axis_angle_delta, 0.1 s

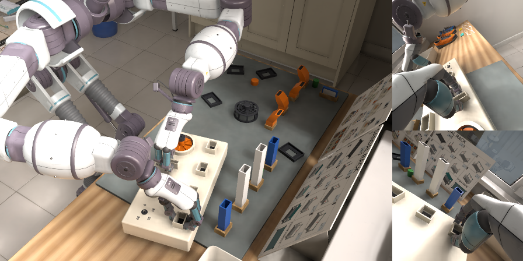R 821 -446 91, -1 1 -100, 97 26 0, 24, tips 22 36 152, 32 80 154, 6 81 154. L 667 -291 92, 0 1 -100, -25 97 2, 8, tips 21 -45 153, 34 -74 155, 6 -74 154. Base. Camera 1240 -1025 1077, -40 62 -68, 83 55 1

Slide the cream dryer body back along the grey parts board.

right position: -0.1 0.1 1.2; rotation: -0.50 -0.87 0.04 0.5; gripper: 1.0; thumb: 0.4 4.2 -1.8; index: -0.2 -2.9 -1.2; middle: 0.0 -1.5 -0.6
left position: -0.1 0.1 1.2; rotation: -0.38 -0.89 0.26 0.3; gripper: 0.0; thumb: 0.6 -4.1 -2.1; index: -0.4 2.3 -1.0; middle: 0.1 2.0 -1.1
base: 0.0 0.0 0.0
